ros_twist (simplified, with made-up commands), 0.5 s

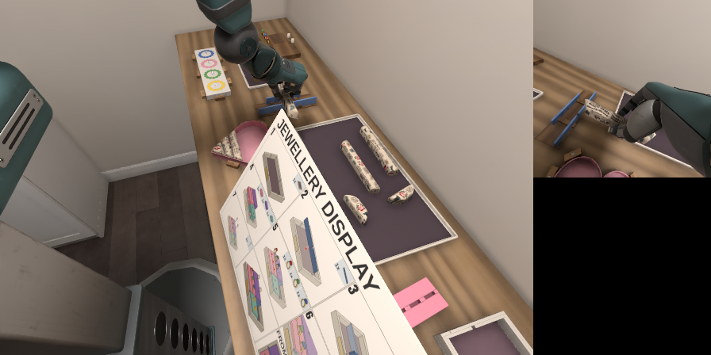R 344 -474 1002, 35 2 -94, 5 -100 0, 8, tips 14 32 124, 15 63 125, 7 45 62. Base. Camera -200 -350 1396, 59 -7 -80, -16 -99 -2

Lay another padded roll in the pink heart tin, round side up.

twist: {linear: {x: -0.006, y: 0.024, z: -0.017}, angular: {x: -0.01, y: 0.00, z: 0.02}}
gripper: {position: 0.000}
thumb: {thumb_x: 0.000, thumb_y: 0.000, thumb_z: 0.000}
index: {index_x: 0.000, index_y: 0.000, index_z: 0.000}
middle: {middle_x: 0.000, middle_y: 0.000, middle_z: 0.000}
cmd_vel: {linear: {x: -0.022, y: 0.000}, angular: {z: 0.005}}
